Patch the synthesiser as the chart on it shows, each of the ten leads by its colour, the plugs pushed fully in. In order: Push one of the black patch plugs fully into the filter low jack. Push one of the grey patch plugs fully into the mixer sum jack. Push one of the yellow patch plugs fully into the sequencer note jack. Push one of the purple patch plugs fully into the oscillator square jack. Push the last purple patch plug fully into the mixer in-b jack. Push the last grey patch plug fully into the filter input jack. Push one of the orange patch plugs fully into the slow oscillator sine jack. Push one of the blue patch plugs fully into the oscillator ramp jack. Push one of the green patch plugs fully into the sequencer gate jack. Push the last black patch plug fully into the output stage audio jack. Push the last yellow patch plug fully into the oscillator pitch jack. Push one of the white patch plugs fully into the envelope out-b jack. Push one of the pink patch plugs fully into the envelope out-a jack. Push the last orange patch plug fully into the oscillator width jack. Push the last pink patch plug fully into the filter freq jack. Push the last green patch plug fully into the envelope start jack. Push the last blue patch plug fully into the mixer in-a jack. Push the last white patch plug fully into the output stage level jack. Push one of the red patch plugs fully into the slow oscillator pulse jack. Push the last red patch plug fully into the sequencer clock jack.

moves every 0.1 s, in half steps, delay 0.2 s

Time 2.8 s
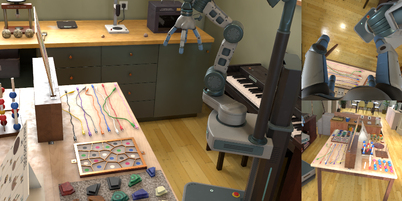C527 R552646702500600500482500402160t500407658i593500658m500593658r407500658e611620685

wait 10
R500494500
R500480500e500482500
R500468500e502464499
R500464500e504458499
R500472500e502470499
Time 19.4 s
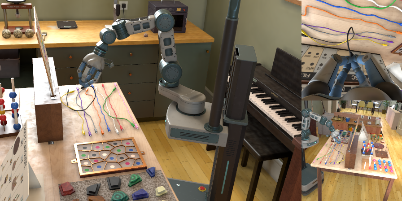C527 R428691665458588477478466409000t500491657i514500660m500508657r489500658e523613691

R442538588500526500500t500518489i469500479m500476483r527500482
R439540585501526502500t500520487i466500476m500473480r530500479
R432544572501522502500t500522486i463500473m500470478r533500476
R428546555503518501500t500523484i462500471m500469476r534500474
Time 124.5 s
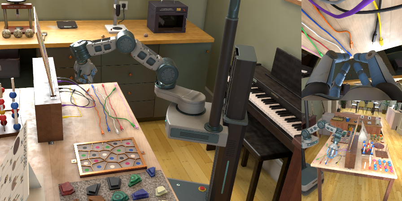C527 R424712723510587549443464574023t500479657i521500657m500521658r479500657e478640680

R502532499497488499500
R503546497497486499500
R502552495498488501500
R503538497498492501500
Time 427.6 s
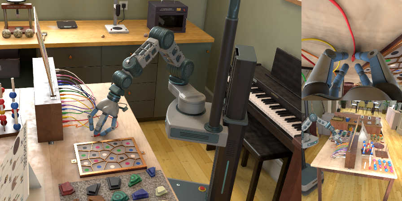C527 R453724607461588471492466406033t500474657i526500657m500526658r474500658e521628669

R500494500e505502502
R500488500e508502504
R501482502
R500476500
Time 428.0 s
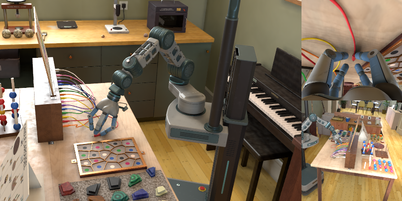C527 R453723607461588471492466406033t500474657i526500657m500526658r474500658e522628669

R500472500
R500480500
R500492500
hold
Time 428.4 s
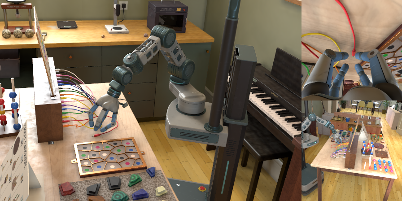C527 R453718607461587471492466406033t500474657i526500657m500526658r474500658e523627670

hold
R500484500t500505500i495500500m500495500r505500500
R501468502
R506456504499498503500t500502500i498500500m500498500r502500500
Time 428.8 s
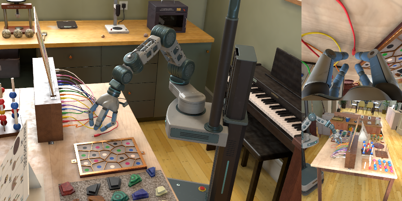C527 R453718607461588471492466406033t500474658i526500657m500526658r474500658e524627670

R508458506t500506497i491500496m500490496r510500496
R500482500498500501500t500501500i499500500m500499500r502500500
R489510493t500506498i491500496m500491496r510500496
R487520492t500510495i485500492m500485492r515500492
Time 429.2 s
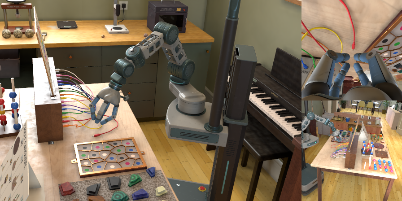C527 R454709608460587470493465407019t500480656i519500656m500519656r481500656e526624673

R492512494t500498501i502500501m500503501r496500501
Ri508500504m500508504r491500504
R499502498
hold
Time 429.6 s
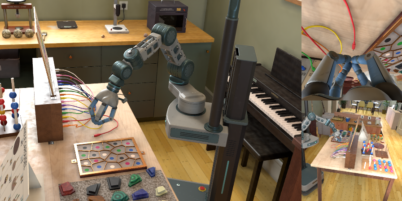C527 R452712606460587470493465407012t500483655i514500654m500515654r486500654e524625672

hold
hold
R501516497
R502534495502502499500
R504548492
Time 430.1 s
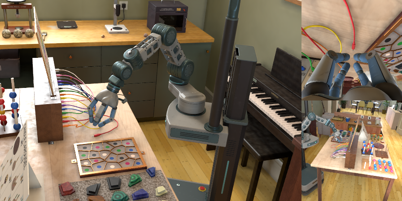C527 R452712606460587470493464407022t500479657i521500657m500520657r479500657e524625672

R504552492502502499500
R502538495
R501520497
R501510502
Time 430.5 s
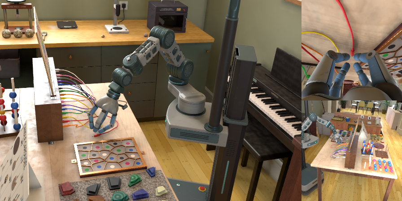C527 R453721605460587472491466406022t500479657i521500657m500520657r479500657e522628668

hold
R500502500
hold
R500500500
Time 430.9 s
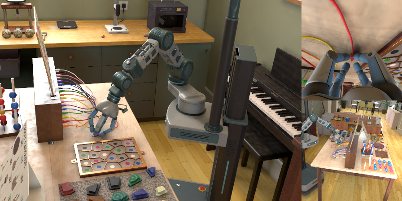C527 R453724605460587472491466406022t500479657i521500657m500520657r479500657e521629667

hold
Rt500505500i496500500m500495500r505500500
R500500500500502500500
R500498500t500505500i496500500m500495500r505500500
Rt500505500i496500500m500495500r505500500
Rt500505500i495500500m500495500r505500500
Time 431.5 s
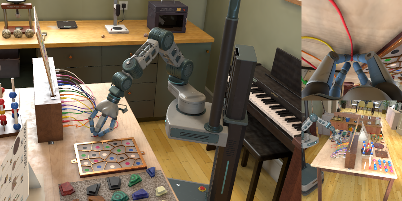C527 R453725605460587472491466407014t500483657i518500657m500517657r483500657e521629667

Rt500505500i495500500m500495500r505500500
Rt500506500i494500500m500495500r505500500
Rt500507499i493500499m500494500r506500500
Ri492500498m500494499r506500499
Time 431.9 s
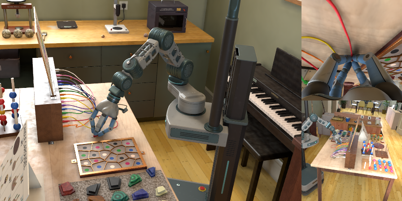C527 R453724605460587472491466407005t500487659i516500659m500512658r488500658e521629667

Rt500508495i488500493m500490494r510500494
Rt500514491i480500488m500482488r519500488
Rt500515491i478500487m500481487r520500487
Rt500517491i476500486m500479487r523500486
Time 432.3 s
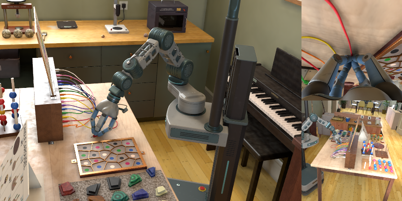C527 R453724605460587472491466407001t500489659i514500659m500509658r489500659e521629667

Rt500518491i476500486m500478487r523500486
Rt500518490i475500485m500477486r524500485
Rt500519489i473500484m500476485r525500484
Rt500520488i472500483m500475483r526500483
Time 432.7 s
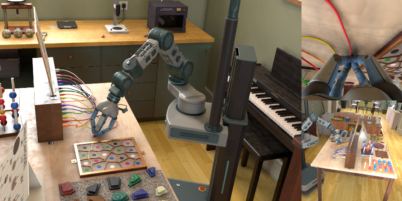C527 R453724605460587472491466407000t500490659i513500658m500508657r490500658e521629667

R500498500i471500482m500474483r528500482
R500494500t500521487i470500481m500473482r529500481
R500488500t500522487i469500480m500472481r529500480
R500478500500502500500t500523486i468500479m500471480r530500479e511496507
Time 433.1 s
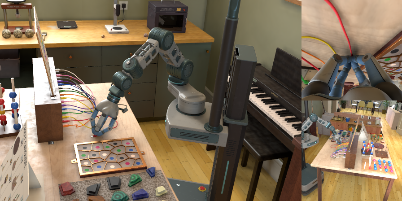C527 R453724605460587472491466407000t500490659i513500658m500508657r490500658e521629667

R498460505500504500500t500523485i467500477m500470478r531500477e515492512
R495440510500506500500t500524484m500470477r532500476
R488420521500510500500t500525484i466500476m500469477r533500476
R479406531500516500500t500525483i465500474m500468475r534500474
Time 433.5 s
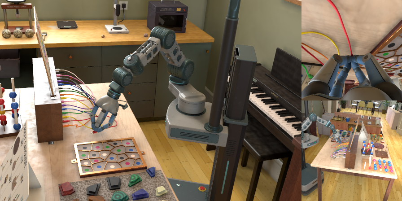C527 R452718605459587473489466407000t500490659i513500658m500508657r490500658e523628668

R471402538500522500500t500526482i464500473m500467474r535500473
R462410543500526500500
R442430546500532500500
R423456548500534500500
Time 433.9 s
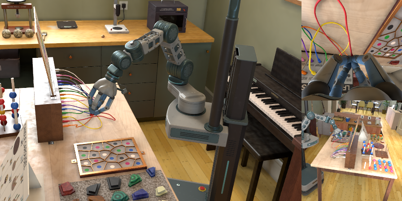C527 R447698612456587478477465409000t500490659i513500658m500508657r490500658e526622674

R406490535502530499500e445526475
R403514519502524499500e436538467
R420526502500514500500
R442524493
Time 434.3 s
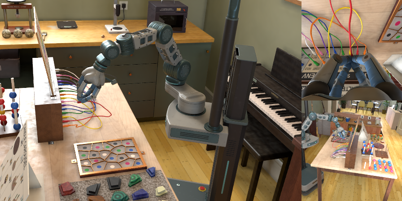C527 R431691621453588488457466416000t500490659i513500658m500508657r490500658e519623673

R464514489
R478506493t500524484i466500476m500469477r533500476
R490500497t500519489i474500484m500477485r525500484
Rt500514492i480500489m500484490r518500489
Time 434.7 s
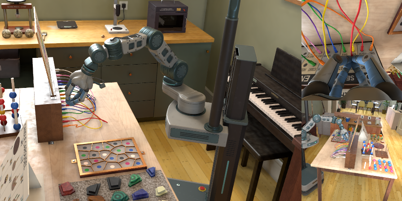C527 R419695620453588490453466418000t500490659i513500658m500508657r490500658e509629667

hold
Rm500483490
R500500500r519500489
R497500499499494504500
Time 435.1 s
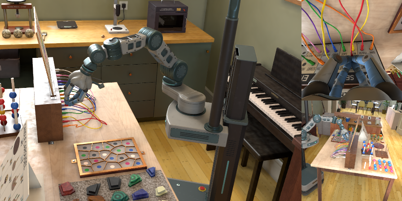C527 R419695620452587490454466418000t500490659i513500659m500508658r490500658e508630667

R495500498499490504500t500515492i479500488m500482489r520500488
R493500498t500516491m500481488
R490500497i478500487m500480488r521500487
R490500497i477500487r522500487
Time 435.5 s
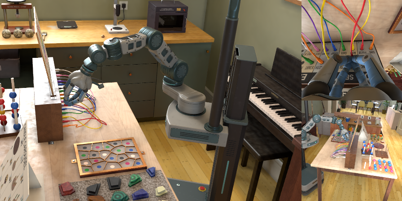C527 R418695620451586488458464417000t500490659i513500659m500508658r490500658e508630667

R490498497499500503500t500518490i476500485m500478486r523500485
R493500498t500519489i474500484m500477485r525500484
Rt500515492i480500489m500483490r519500489
hold
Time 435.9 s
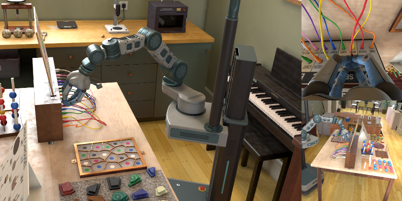C527 R416695619451586488458464417000t500490659i513500659m500508658r490500658e507630667

hold
R500500500t500516491i478500487m500481488r521500487
Rt500517490i476500486m500479487r523500486
R499500498t500518490i475500485m500478486r524500485
R497500499
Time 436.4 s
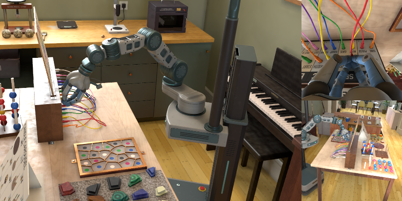C527 R416695619451586488458464417000t500489659i513500659m500508658r490500658e507630667

hold
R496500499
R495500498499500503500
R495500498498500507500t500519488i473500483m500476484r526500483
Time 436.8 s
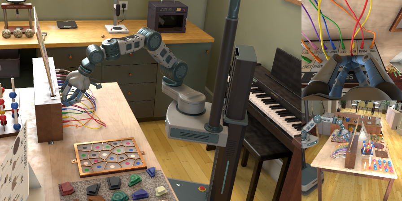C527 R415695619451586488458464417000t500490659i513500659m500508658r490500658e506630667

R496500499496500518500t500522486i469500479m500472480r530500479
R494500500493500528500t500525484i465500475m500468476r534500475
R494500500490500533500t500528481i462500471m500465472r537500471
R494500500490500533500t500530479i458500467m500462468r540500467
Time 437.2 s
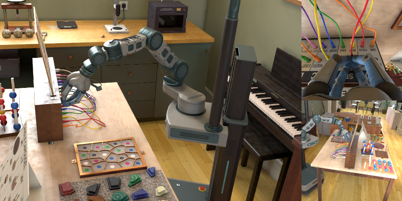C527 R415695619444581486461459417000t500490659i513500659m500508657r490500658e508630667

R489498500493500523500t500532476i456500463m500460464r543500463
R482498498
R478496497500500500500
R476496498501500496500
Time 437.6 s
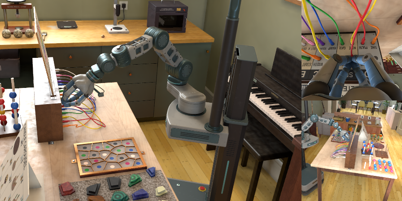C527 R415695618431570482470449419000t500490659i513500659m500507657r491500658e515630670

hold
R478496497
hold
hold
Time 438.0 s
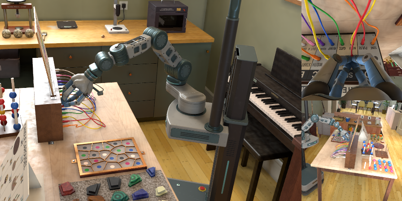C527 R415695618434573483468452419000t500489659i513500659m500507657r491500658e513630669

hold
R489498500t500529479i459500467m500464469r539500467
R498498501t500511490i479500483m500484485r519500484
R500498500t500485499i507500496m500513498r490500497
R501498502t500480500i520500500m500525501r477500500
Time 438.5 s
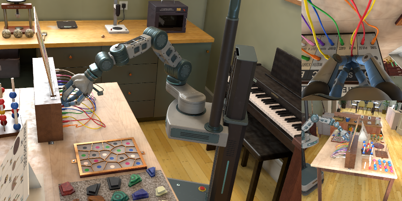C527 R415695618434573483468451419000t500489658i513500658m500507657r490500658e514630669

R506498504t500478501i522500501m500524503
R512498504t500487500i517500502r484500502
R517492505t500496500i506500500m500513502r488500502
R528488507m500511502r491500501
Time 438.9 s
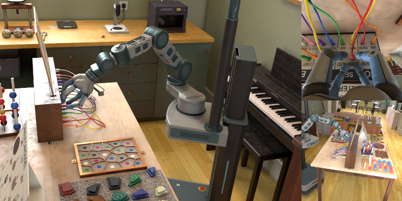C527 R415695619432572483468450419037t500468658i531500657m500525656r474500656e515629670

R550476514i499500500m500506501r497500500
R568464519m500500501r501500500e560474528
R577460522m500498500
R580464523r502500500
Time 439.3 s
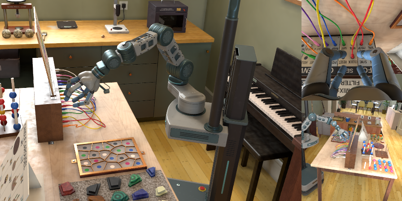C527 R423691621432571482469450419050t500467658i534500657m500536658r465500658e521626673

R578468524m500498499e558458539
R576470524e547456543
R559476518e532468538
R540486511e519482525
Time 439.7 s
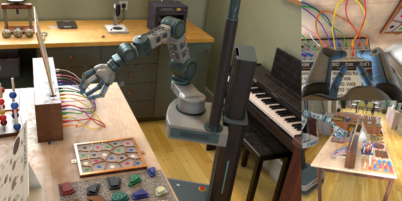C527 R440683626432571482469450419048t500467658i533500657m500534658r467500657e535618681

R523492507e507490514
R512496504
R505500502
hold
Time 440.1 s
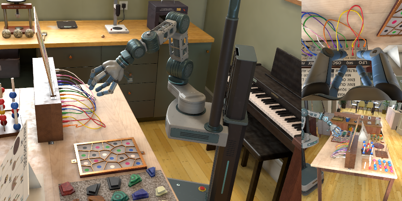C527 R448680628432571482469450419047t500467658i533500657m500533657r467500657e540613687

hold
hold
hold
hold
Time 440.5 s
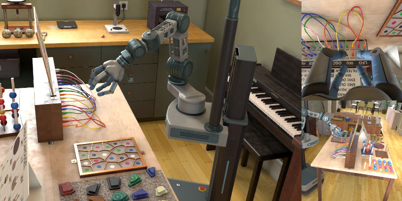C527 R448680628432571482468450419047t500467658i533500657m500533657r467500657e541613687

hold
hold
hold
hold
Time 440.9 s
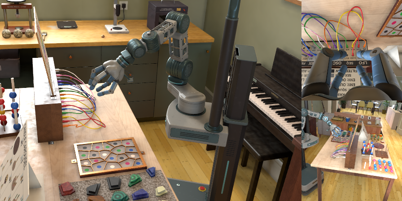C527 R448680628432571482468450419047t500467658i533500657m500533657r467500657e541613687

hold
hold
hold
hold
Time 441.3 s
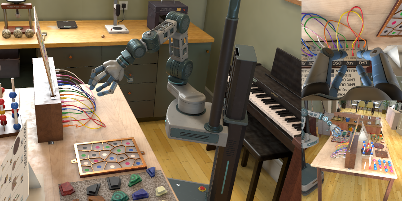C527 R448680628432571482468450419047t500467658i533500657m500533657r467500657e540613687

done
